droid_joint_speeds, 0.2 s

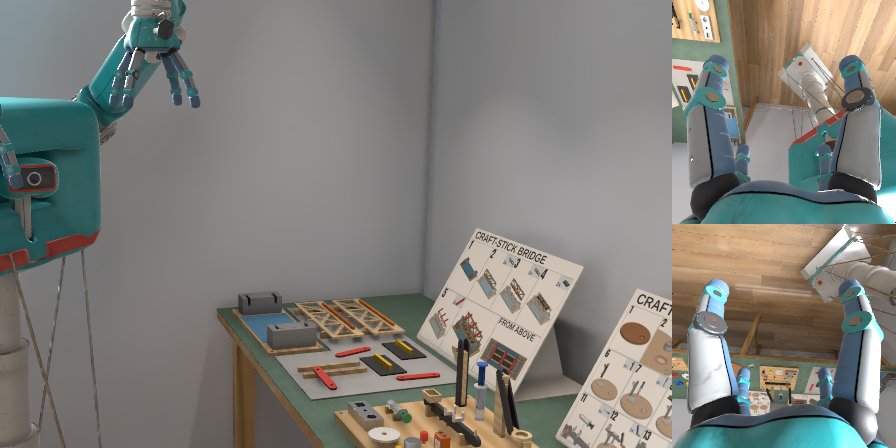R joints 67 92 -28 120 -61 113 144, 309 -372 481, 0 0 -100, 0 100 0, 126, tips 0 -73 123, 72 0 123, 0 72 123, -72 0 123. L joints 131 13 -80 45 -54 105 -25, 406 -75 576, 2 0 -100, 0 -100 0, 126, tips 0 73 123, 73 0 123, 0 -73 123, -73 0 123. Torso joints 567. Base. Camera 1132 -1258 633, -33 93 -18, 94 33 2

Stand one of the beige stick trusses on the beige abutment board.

[0.00, 0.01, 0.01, 0.02, 0.01, -0.01, 0.01, 0.00, 0.000, 0.000, 0.000, 0.000, 0.000, 0.000, 0.000, 0.000, 0.000, 0.000, 0.000, 0.000, 0.00, 0.02, 0.00, 0.03, 0.00, -0.01, 0.02, 0.00, 0.000, 0.000, 0.000, 0.000, 0.000, 0.000, 0.000, 0.000, 0.000, 0.000, 0.000, 0.000, 0.000, 0.273, -0.001, 0.14]
